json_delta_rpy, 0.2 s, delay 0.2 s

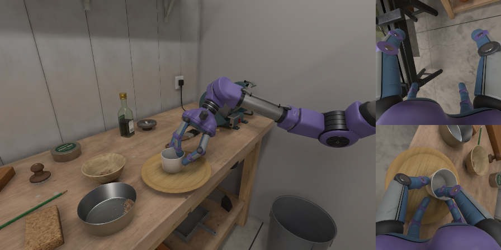R 689 -369 63, 47 47 -75, 70 -71 -1, 62, tips 0 -43 180, -1 -1 170, -1 39 180, -46 -2 179. L 467 413 332, 41 15 -90, 15 -98 -9, 195, tips 0 110 179, 110 0 179, 0 -110 179, -110 0 179. Camera 565 177 402, 16 -91 -38, -98 -18 1

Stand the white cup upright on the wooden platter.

{"right": {"position": {"x": 0.0, "y": -0.1, "z": 0.0}, "grip": 0.43, "thumb": {"thumb_x": 0.0, "thumb_y": -7.4, "thumb_z": -1.4}, "index": {"index_x": 6.1, "index_y": 0.1, "index_z": 2.0}, "middle": {"middle_x": -1.1, "middle_y": 3.7, "middle_z": -0.5}, "ring": {"ring_x": 1.7, "ring_y": 1.4, "ring_z": -0.1}}}
